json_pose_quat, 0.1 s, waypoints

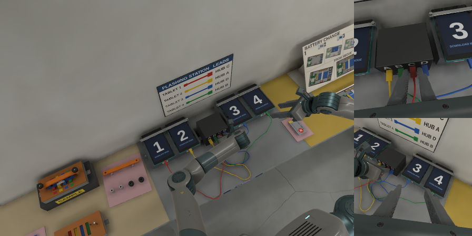R 578 -394 1111, 58 25 -78, 39 -92 0, 58. L 685 -170 884, 57 0 -82, 0 -100 0, 23. Base. Camera 110 217 2179, 52 -14 -84, -43 -90 -11
{"right": {"position": [0.578, -0.394, 1.111], "rotation": [0.068, -0.924, -0.186, -0.328], "gripper": 0.058}, "left": {"position": [0.685, -0.170, 0.884], "rotation": [0.001, 0.954, -0.002, 0.301], "gripper": 0.023}, "base": [0.000, 0.000, 0.000]}

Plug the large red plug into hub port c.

{"right": {"position": [0.578, -0.393, 1.111]}, "left": {"position": [0.660, -0.170, 0.922], "rotation": [0.002, 0.954, -0.008, 0.300], "gripper": 0.025}}
